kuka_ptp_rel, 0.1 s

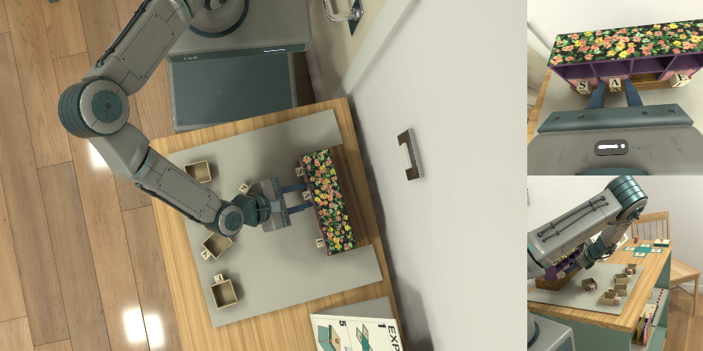R joints 40 64 54 107 10 40 69, 521 167 873, -15 80 -58, 98 18 0, 34. Torso joints 515. Camera 559 80 2214, -7 0 -100, 9 100 -1

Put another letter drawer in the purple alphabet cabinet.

PTP_REL {A1 0.42, A2 -0.25, A3 0.05, A4 0.00, A5 0.01, A6 0.47, A7 -0.08}
